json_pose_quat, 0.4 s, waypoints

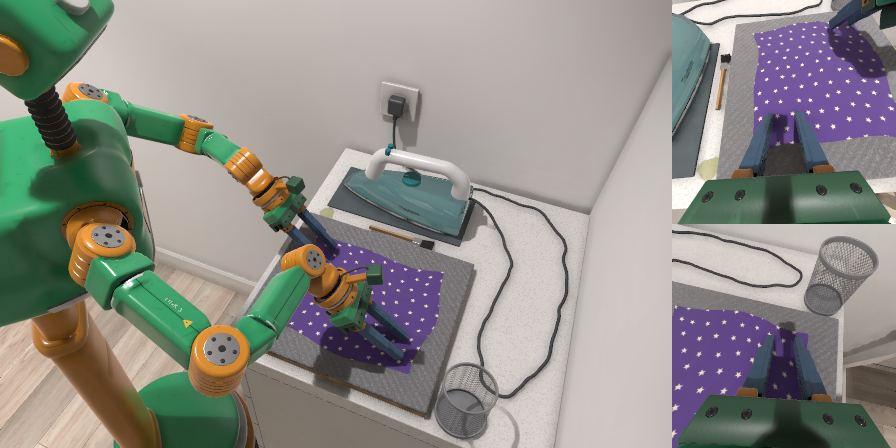R 469 -336 42, 56 -42 -71, -59 -81 1, 28. L 428 -99 40, 50 -51 -70, -72 -69 -1, 32. Camera 199 -732 853, 25 63 -74, 93 -37 0
{"right": {"position": [0.469, -0.336, 0.042], "rotation": [0.121, 0.880, -0.287, 0.360], "gripper": 0.028}, "left": {"position": [0.428, -0.099, 0.040], "rotation": [0.149, 0.849, -0.363, 0.355], "gripper": 0.032}}

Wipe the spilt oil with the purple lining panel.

{"right": {"position": [0.469, -0.335, 0.036], "rotation": [0.120, 0.880, -0.286, 0.360]}, "left": {"position": [0.428, -0.099, 0.032], "rotation": [0.150, 0.847, -0.362, 0.359]}}
